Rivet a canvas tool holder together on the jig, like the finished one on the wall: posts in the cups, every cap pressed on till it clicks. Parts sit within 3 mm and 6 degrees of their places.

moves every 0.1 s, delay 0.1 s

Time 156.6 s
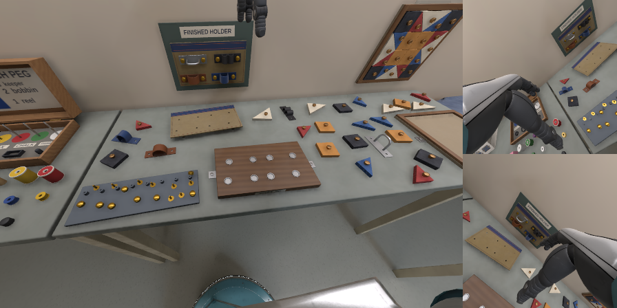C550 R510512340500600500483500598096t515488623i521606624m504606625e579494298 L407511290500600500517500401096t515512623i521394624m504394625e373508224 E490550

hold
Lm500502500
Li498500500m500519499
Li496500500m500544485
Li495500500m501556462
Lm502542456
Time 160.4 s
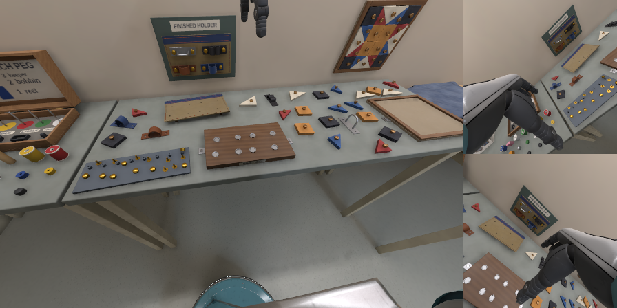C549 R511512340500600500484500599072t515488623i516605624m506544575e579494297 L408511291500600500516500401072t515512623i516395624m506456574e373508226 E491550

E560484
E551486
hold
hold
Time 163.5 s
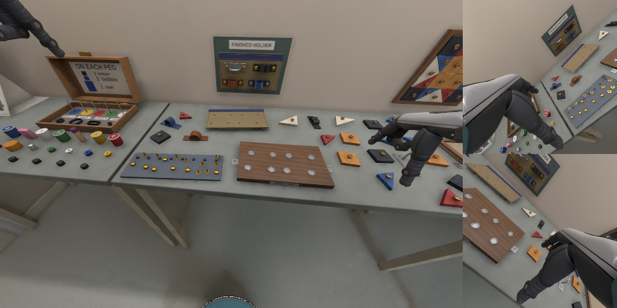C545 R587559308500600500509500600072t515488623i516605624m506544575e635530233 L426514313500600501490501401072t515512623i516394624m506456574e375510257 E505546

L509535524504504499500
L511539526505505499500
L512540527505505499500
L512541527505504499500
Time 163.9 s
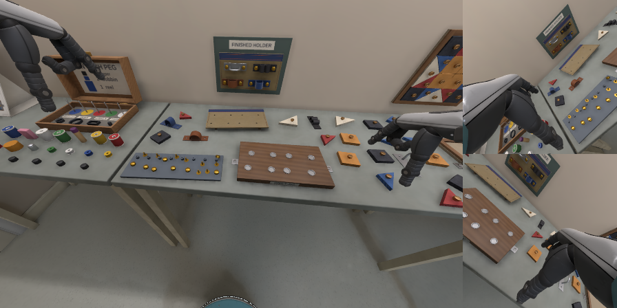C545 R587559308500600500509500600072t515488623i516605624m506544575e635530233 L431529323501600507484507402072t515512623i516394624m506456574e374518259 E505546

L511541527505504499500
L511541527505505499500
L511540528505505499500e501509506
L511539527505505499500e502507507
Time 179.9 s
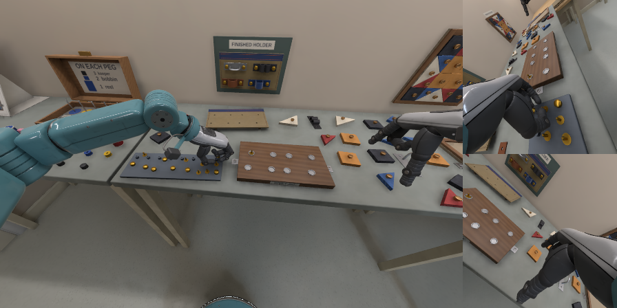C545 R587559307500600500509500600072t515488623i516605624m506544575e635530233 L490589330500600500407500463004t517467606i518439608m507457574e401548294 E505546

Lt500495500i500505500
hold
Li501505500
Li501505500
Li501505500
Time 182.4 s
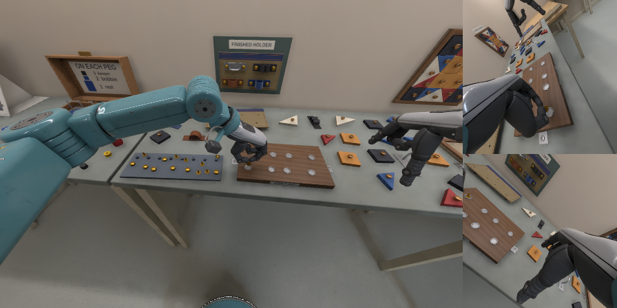C545 R587559307500600500509500600072t515488623i516605624m506544575e635530233 L514581324500600500403500475000t518463606i519448607m507456566e421544304 E505546

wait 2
L500501500500501500500
hold
L500500500
hold
L500500500
L500505501
L499510501
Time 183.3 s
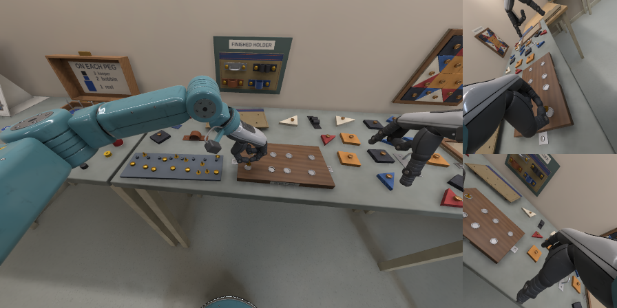C545 R587559307500600500509500600072t515488623i516605624m506544575e635530233 L514581324500600500403500476000t518463606i519448607m507456566e421544304 E505546

L499512500
L500509500i500502499
L500505500t500499500i500501500
L500502500t500501500i500499500
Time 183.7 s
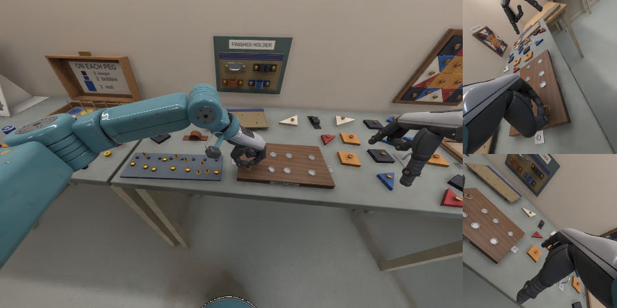C545 R587559307500600500509500600072t515488623i516605624m506544575e635530233 L514585324500600500403500476000t518463606i519448607m507456566e421546303 E505546

Lt500502500i500498500
Lt500503500i500497500
Lt500504500i499494500m500500501
Li499493500m500500504
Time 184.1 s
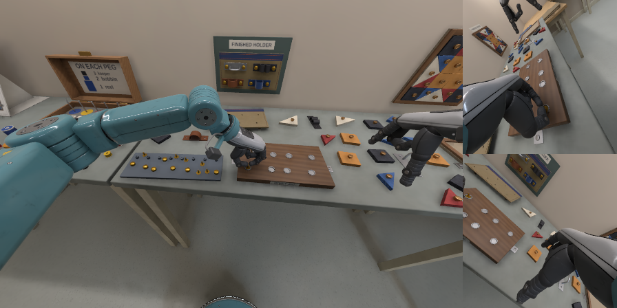C545 R587559307500600500509500600072t515488623i516605624m506544575e635530233 L514586324500600500403500476000t518464606i519446607m507456566e421547303 E505546

Lt500501500m500500506
Lm500500502
Lm499500502
Lm499500502
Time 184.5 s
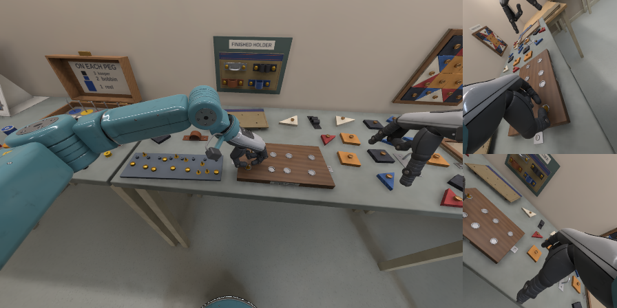C545 R587559307500600500509500600072t515488623i516605624m506544575e635530233 L514586324500600500403500476003t518466606i518439607m506457571e421547303 E505546

hold
Lm500500502
L499499500m500500502
L496494501
L490490502
L475492504
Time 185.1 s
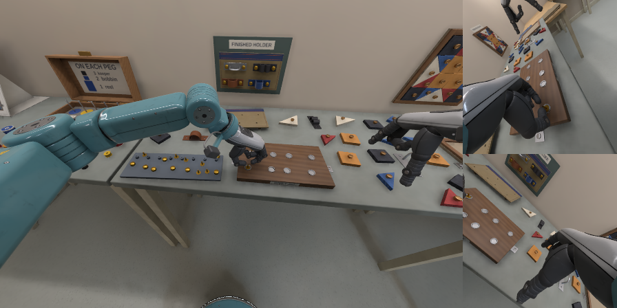C545 R587559307500600500509500600072t515488623i516605624m506544575e635530233 L513584325500600500403500476003t518466606i518439607m506457574e420546303 E505546

L461497507
L453501509e462499484
L452501508
L453500508
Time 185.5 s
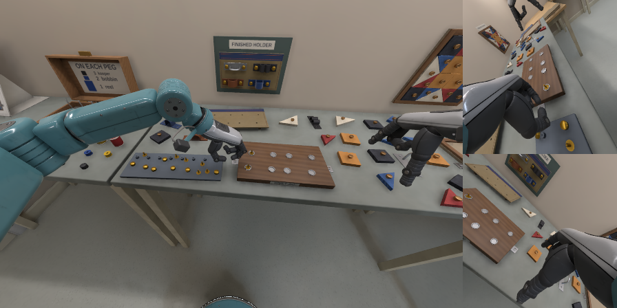C545 R587559307500600500509500600072t515488623i516605624m506544575e635530233 L497583327500600500403500475003t518466606i518439607m506457574e409546299 E505546

L456501508
L466501506
L477500504
L489500502
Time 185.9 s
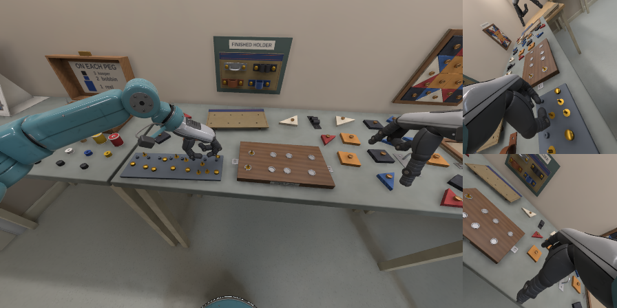C545 R587559307500600500509500600072t515488623i516605624m506544575e636530233 L480583330500600500403500476003t518466606i518439607m506457574e396546291 E505546

hold
L500500500
hold
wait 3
L502505498
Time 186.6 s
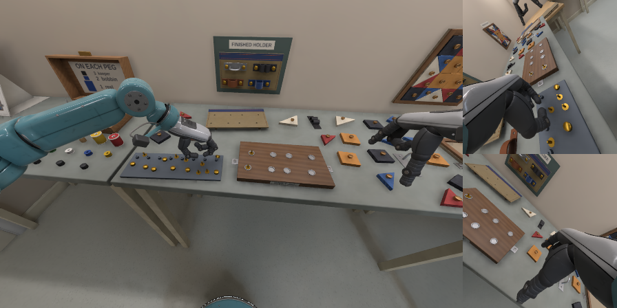C545 R587559307500600500509500600072t515488623i516605624m506544575e635530233 L478583330500600500403500476003t518466606i518439607m506457574e394546290 E505546

L504511497
L503513497
L501512499
L500508500
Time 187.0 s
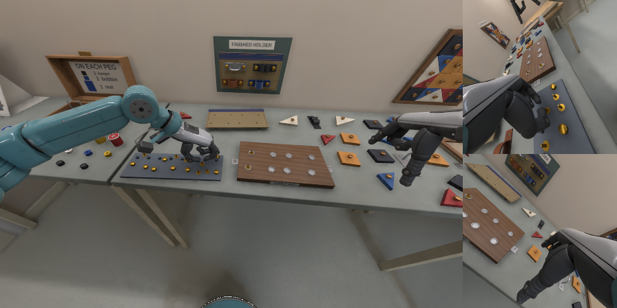C545 R587559307500600500509500600072t515488623i516605624m506544575e635530233 L479587329500600500403500475003t518466606i518439607m506457574e395548290 E505546

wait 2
Lt500498500i500502500
Lt500496500i500505500
hold
Li501505500
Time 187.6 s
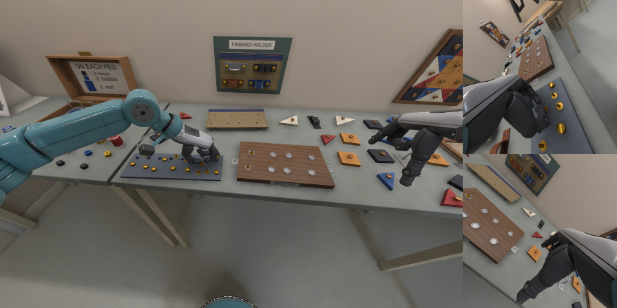C545 R587559307500600500509500600072t515488623i516605624m506544575e635530233 L479589330500600500403500475001t518465606i518441608m506457574e395549289 E505546

Lt500498500i501505500
Li501505500
Lt500498500i500504500
Lt500502500i500501500
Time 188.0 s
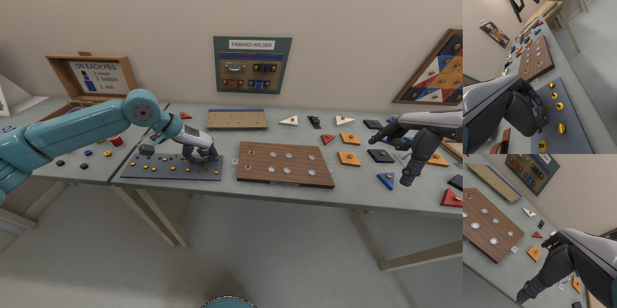C545 R587559307500600500509500600072t515488623i516605624m506544575e635530233 L479589330500600500403500476000t518462606i519447608m506457574e395549289 E505546

Lt500499498i500502498m500500498
Lm500500497
Lt500497499i500503498m500500497
Lm500500497
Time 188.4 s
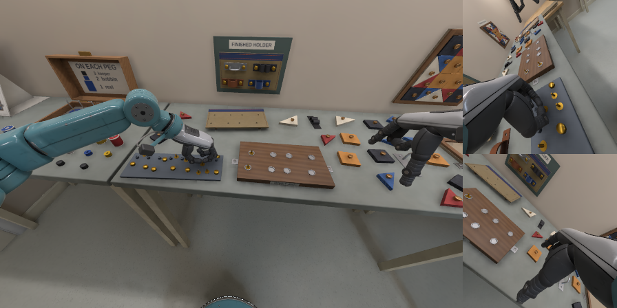C545 R587559307500600500509500600072t515488623i516605624m506544575e635530233 L479589330500600500403500476000t517463605i519448607m506457573e395549289 E505546

Lm500500497
Lm500500497
Lm500500497
L500499500t500498499i500502499m500499498
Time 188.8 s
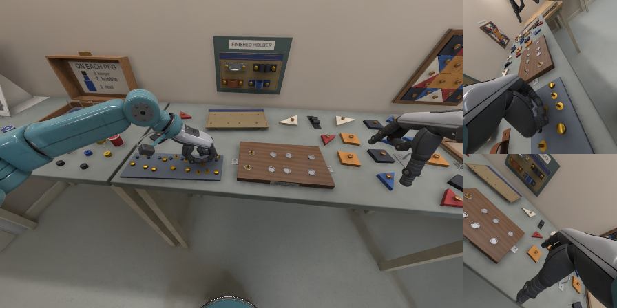C545 R587559307500600500509500600072t515488623i516605624m506544575e635530233 L479589330500600500403500475000t517463606i519448608m506457569e394549289 E505546

L500491500
L504483499e502489503
L517479497m500500501
L531480496
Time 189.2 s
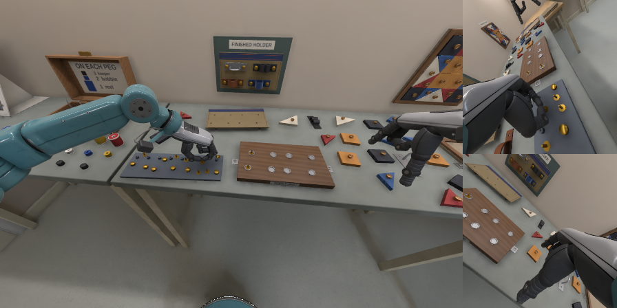C545 R587559308500600500509500600072t515488623i516605624m506544575e635530233 L480585329500600500403500475000t517463606i519448608m506456567e395547290 E505546

L542488495
L547495494
L549499493
L549500493e539497517
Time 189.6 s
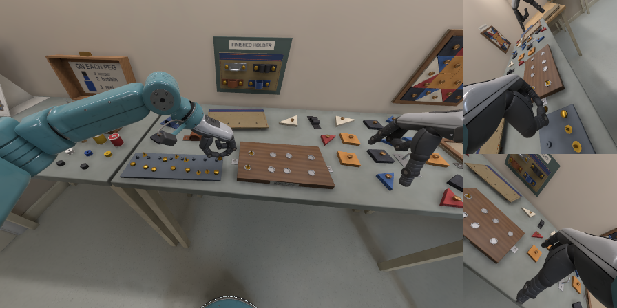C545 R587560308500600500509500600072t515488623i516605624m506544575e635530233 L496580327500600500403500476000t517463606i519448608m506456568e407544298 E505546

L549500493e540496515
L549500493e541496513
L548501493
L544500494
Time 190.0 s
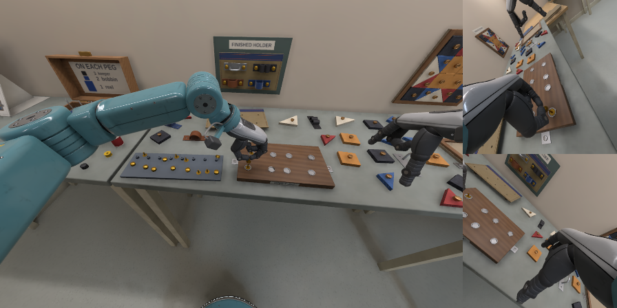C545 R587559307500600500509500600072t515488623i516605624m506544575e635530233 L517580324499600500403499475000t517463606i519448608m506456568e424543305 E505546

L532502495
L519505497
L508505499
hold
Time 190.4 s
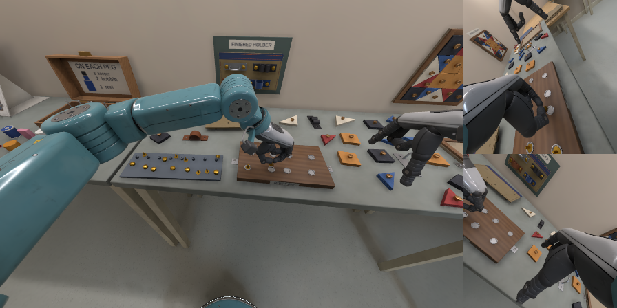C545 R587559307500600500509500600072t515488623i516605624m506544575e635530233 L531581322499600500403499476000t517463606i519448608m506456568e437543307 E505546

L500500500
hold
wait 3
L500505500
L500510500
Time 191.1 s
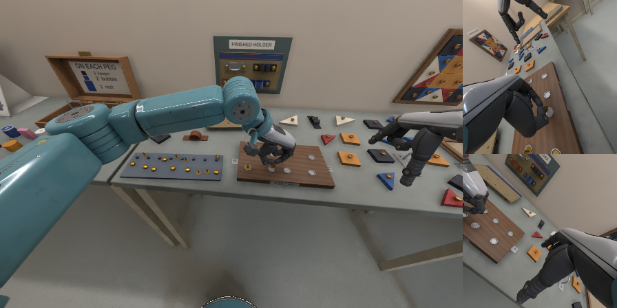C545 R587559307500600500509500600072t515488623i516605624m506544575e635530233 L532581322500600500403500476000t517463606i519448608m506456568e438543306 E505546

L500511501
L500509501
L500506500t500499500i500501500
Lt500501500i500499500
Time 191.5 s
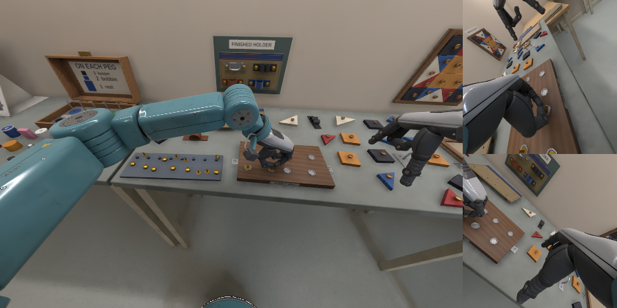C545 R587559307500600500509500600072t515488623i516605624m506544575e635530233 L532585323500600500403500475000t517463606i519448608m506456568e437545306 E505546

Lt500502500i500498500
Lt500503500i500497500
Lt500505500i499493500m500500502
Lt500503500i499493500m500501503
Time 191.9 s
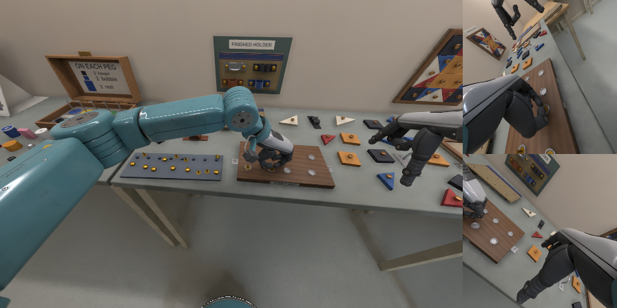C545 R587559307500600500509500600072t515488623i516605624m506544575e635530233 L532586322500600500403500476000t517464606i519446608m506456568e437546306 E505546

Li499495500m500501504
Lm500501503
Lm500500502
Lm500500502
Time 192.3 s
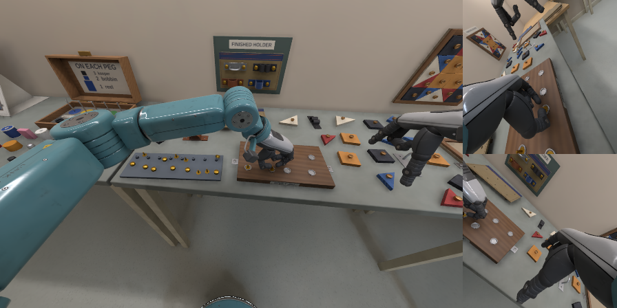C545 R587559307500600500509500600072t515488623i516605624m506544575e635530233 L532586322500600500403500475004t517467606i518439608m506457573e437546306 E505546

Lm500499502
hold
L499499500
L493494501500499500500
L484490503500497500500
L468492506500495500500
L453497509500493500500e456497493
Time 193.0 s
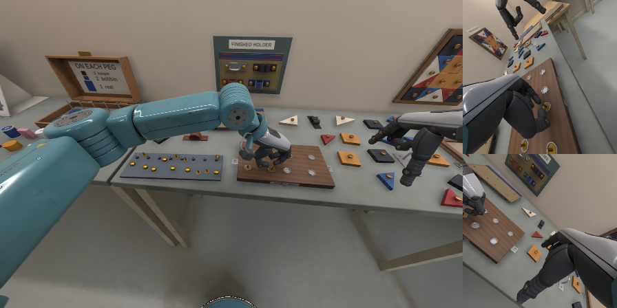C545 R587559307500600500509500600072t515488623i516605624m506544575e635530233 L529584323500600500404500474004t517467606i518439608m506456574e434545306 E505546

L445500510500492500500e450498488
L444501510499492500500e450499484
L444501509499492500500
L444501510500492501500
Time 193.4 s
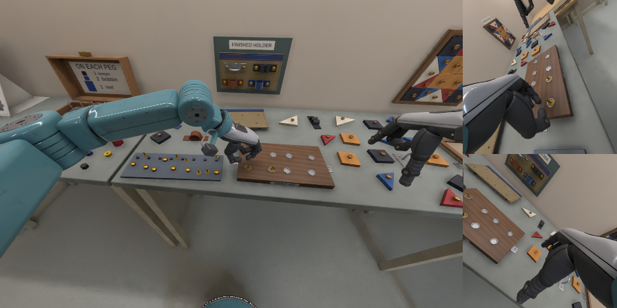C545 R587559308500600500509500600072t515488623i516605624m506544575e635530233 L507583327501600500407501463004t517467606i518439608m506456574e415544302 E505546

L444500511500492501500
L444500510500492500500
L445501510499492500500
L448500510500492501500
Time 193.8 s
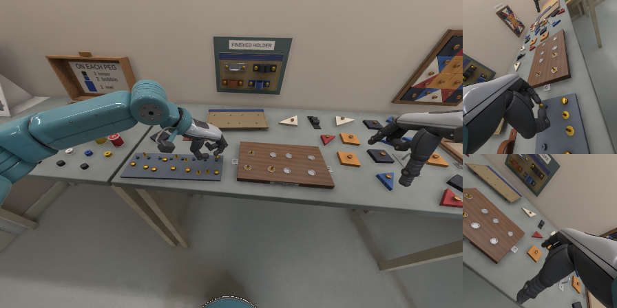C545 R587560308500600500509500600072t515488623i516605624m506544575e635530233 L483584331501600500412501452004t517467606i518439608m506456574e396545291 E505546

L459500507500493501500e476494478
L472500505500496500500
L486500503500498500500
hold
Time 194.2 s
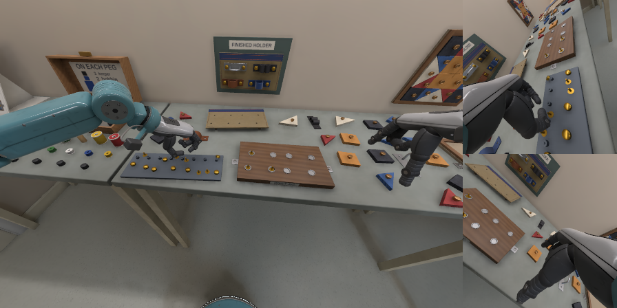C545 R587559308500600500509500600072t515488623i516605624m506544575e635530233 L465584334500600500417501444004t517467606i518439608m506456574e385543282 E505546

hold
L500500500
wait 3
L502506499
L504511497
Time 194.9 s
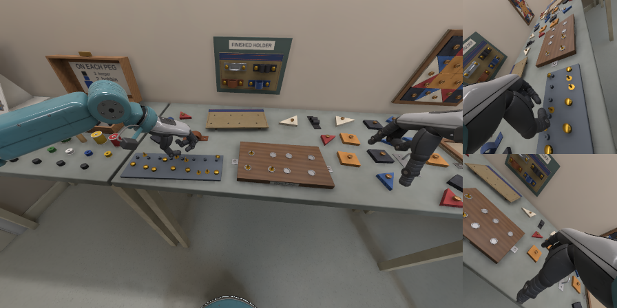C545 R587560308500600500509500600072t515488623i516605624m506544575e635530233 L464584335500600500417500444004t517467606i518439608m506456574e385543281 E505546

L503513498
L501511499
L500508500
hold
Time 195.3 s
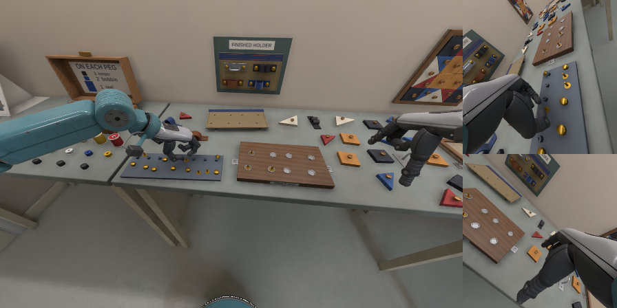C545 R587560308500600500509500600072t515488623i516605624m506544575e635530233 L465588334500600500417500444004t517467606i518439608m506456574e385545281 E505546

hold
Lt500498500i500503500
Lt501496500i501505500
hold
Lt500497500i500505500
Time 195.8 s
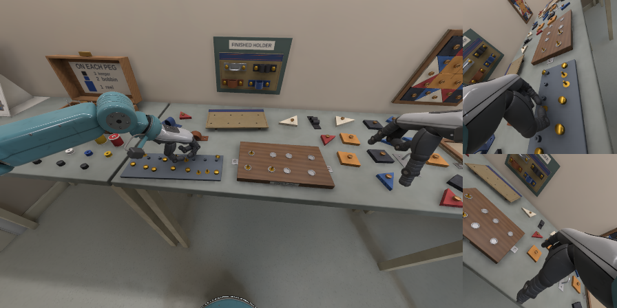C545 R587560308500600500509500600072t515488623i516605624m506544575e635530233 L465589334500600500417500444000t518465606i519442608m506456574e385546281 E505546

Li501505500
Li501505500
Lt500498500
Lt500502500i500501499
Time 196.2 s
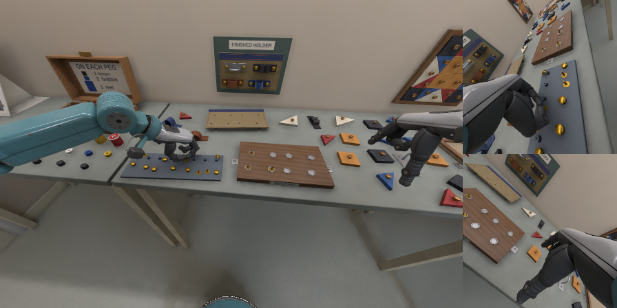C545 R587560308500600500509500600072t515488623i516605624m506544575e635530233 L465589334500600500417500444000t518463606i520448608m506456574e385546281 E505546

Lt500499499i500502498m500500499
Lm500500497
Lt500497499i500503499
Lm500500497
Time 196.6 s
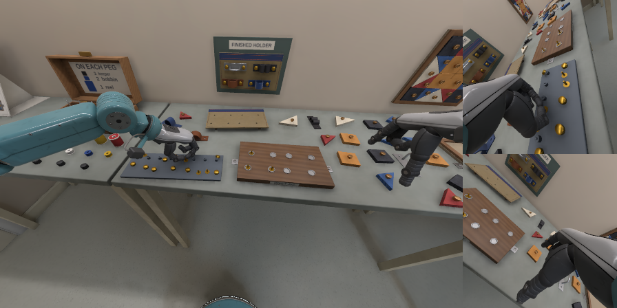C545 R587560308500600500509500600072t515488623i516605624m506544575e635530233 L465589334500600500417500444000t517463606i519448607m506456572e385546281 E505546

Lm500500497
Lm500500497
Lm500500497
L500499500
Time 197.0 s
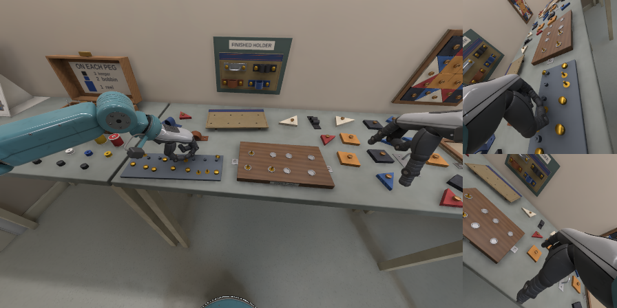C545 R587560308500600500509500600072t515488623i516605624m506544575e635530233 L465589334500600500417500444000t517463606i519449608m507456569e385546281 E505546

L501490500
L505481500
L521478501500501500500
L537482502
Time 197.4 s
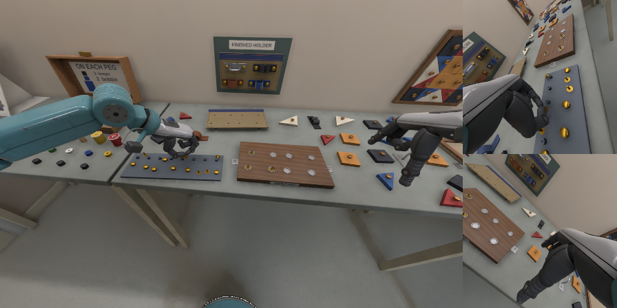C545 R587559308500600500509500600072t515488623i516605624m506544575e635530233 L467584334500600500417500444000t517463606i519449608m507456567e386544282 E505546

L548490503500502500500e533495530
L552496503500502500500e538496530
L554499503500502500500e542498528
L554500503500502500500e544499525
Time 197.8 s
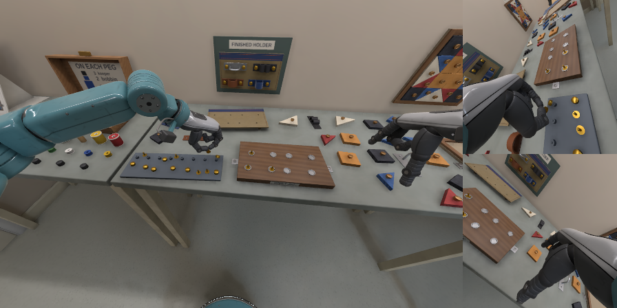C545 R587559307500600500509500600072t515488623i516605624m506544575e635530233 L487580335500600500416500446000t517463606i519449608m507456567e398542293 E505546

L554501502
L553500502500502500500
L553500503
L553500503501502499500
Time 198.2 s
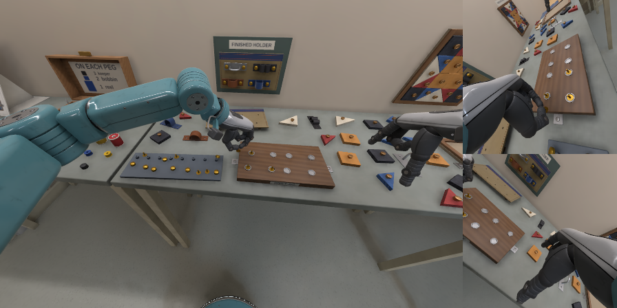C545 R587559308500600500509500600072t515488623i516605624m506544575e635530233 L510580336499600499414499448000t517463606i519449608m507456567e418542303 E505546

L553500502501502499500
L549500502e546496504
L537503502501501500500e535496501
L523505502
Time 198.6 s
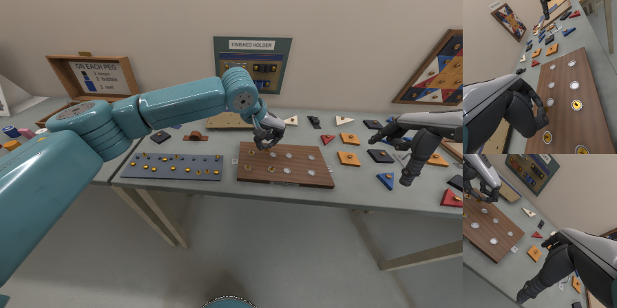C545 R587559308500600500509500600072t515488623i516605624m506544575e635530233 L531580337500600499413499450000t517463606i519449608m507456567e439541307 E505546

L510504501
hold
L500500500
hold
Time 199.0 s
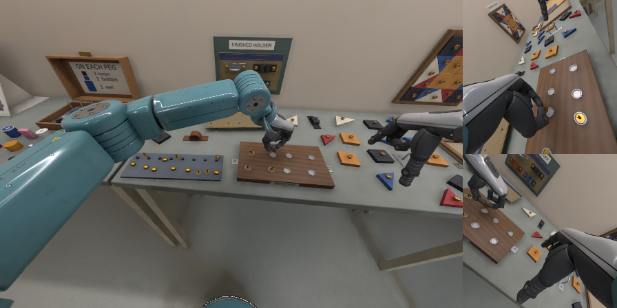C545 R587560308500600500509500600072t515488623i516605624m506544575e635530233 L536582338500600500413500451000t517463606i519449608m507456567e445541307 E505546

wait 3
L500505500
L500510500
L500512500
L500510500t500498499m500500499
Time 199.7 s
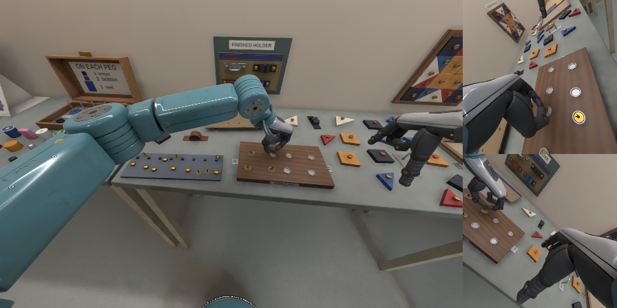C545 R587560308500600500509500600072t515488623i516605624m506544575e635530233 L536584338500600500413500451000t517463606i519449608m507456567e445542307 E505546

Lt500499500i500501500
Lt500501500i500499500m500500501
L500500500t500502500i500498500m500500501
Lt500503500i500497500
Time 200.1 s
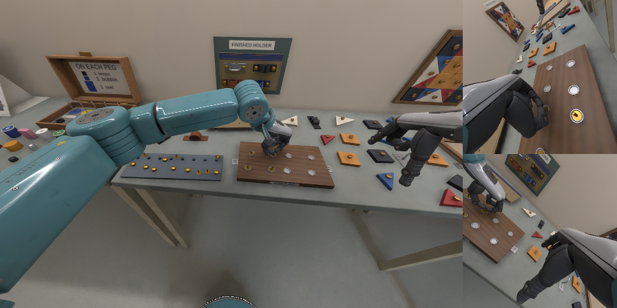C545 R587560308500600500509500600072t515488623i516605624m506544575e635530233 L536586338500600500413500451000t517464607i519448608m507456567e445544306 E505546

Lt500505500i499492500m500500502
Li499492500
Lt500501500m500500502
Lm500500502
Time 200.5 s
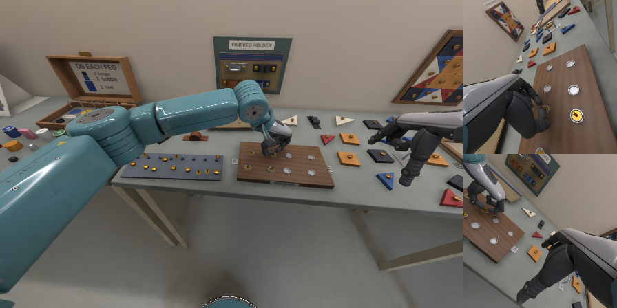C545 R587560308500600500509500600072t515488623i516605624m506544575e635530233 L536586338500600500413500451005t517468606i518441608m507456569e445544306 E505546

Lm500500504
hold
Lm499500503
hold
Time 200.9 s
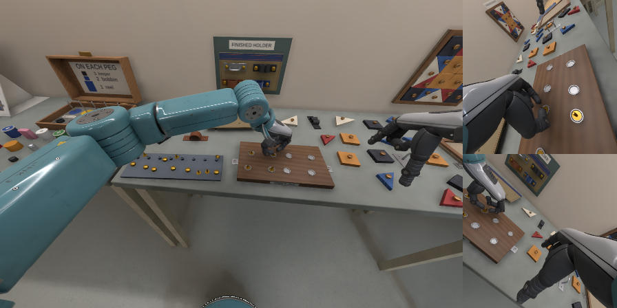C545 R587560308500600500509500600072t515488623i516605624m506544575e635530233 L536586338500600500413500451005t517467606i518439608m506456574e445544306 E505546

L499499500m500500501
L494495498
L485490496
L469492492500499500500
L455497488500498500500
